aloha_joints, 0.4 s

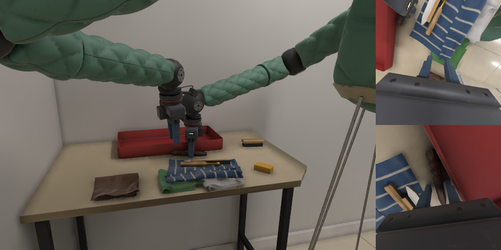R joints 62 21 -97 94 56 -77 33, 688 49 18, 9 -5 -99, 71 -69 10, 35. L joints 62 58 -90 124 61 -70 -38, 584 211 143, 8 -14 -99, -95 30 -12, 30. Torso joints 865. Base. Camera -55 697 417, 73 -62 -28, -65 -76 0
[1.074, 1.010, -1.566, 2.171, 1.072, -1.221, -0.666, 0.27, 1.082, 0.373, -1.687, 1.640, 0.969, -1.351, 0.578, 0.32, 0.865, 0.000, 0.000, 0.000]

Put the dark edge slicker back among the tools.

[1.074, 1.010, -1.566, 2.171, 1.073, -1.221, -0.667, 0.27, 1.082, 0.371, -1.687, 1.637, 0.971, -1.353, 0.577, 0.27, 0.865, 0.000, 0.000, 0.000]
